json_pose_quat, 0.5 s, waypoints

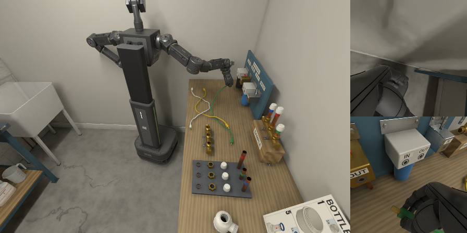R 192 -699 998, 50 6 -86, -63 -66 -42, 12, tips 10 29 103, 19 53 105, 4 54 105, -9 36 47, -18 35 43. L 163 166 967, -7 -96 -28, -46 -22 86, 81, tips 13 10 103, 18 -89 104, 3 -90 105, -11 -90 102, -24 -88 86. Base. Camera -1090 -759 1723, 68 31 -66, 37 -93 -5
{"right": {"position": [0.192, -0.699, 0.998], "rotation": [0.136, -0.882, 0.392, -0.225], "gripper": 0.012, "thumb": [0.010, 0.029, 0.103], "index": [0.019, 0.053, 0.105], "middle": [0.004, 0.054, 0.105], "ring": [-0.009, 0.036, 0.047], "little": [-0.018, 0.035, 0.043]}, "left": {"position": [0.163, 0.166, 0.967], "rotation": [0.588, 0.772, -0.212, 0.116], "gripper": 0.081, "thumb": [0.013, 0.010, 0.103], "index": [0.018, -0.089, 0.104], "middle": [0.003, -0.090, 0.105], "ring": [-0.011, -0.090, 0.102], "little": [-0.024, -0.088, 0.086]}, "base": [0.000, 0.000, 0.000]}

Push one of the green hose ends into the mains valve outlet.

{"right": {"position": [0.243, -0.733, 1.004], "rotation": [0.130, -0.758, 0.595, -0.232], "gripper": 0.000, "thumb": [0.019, 0.059, 0.088], "index": [0.017, 0.037, 0.099], "middle": [0.004, 0.036, 0.096]}, "left": {"rotation": [0.587, 0.772, -0.212, 0.116]}}
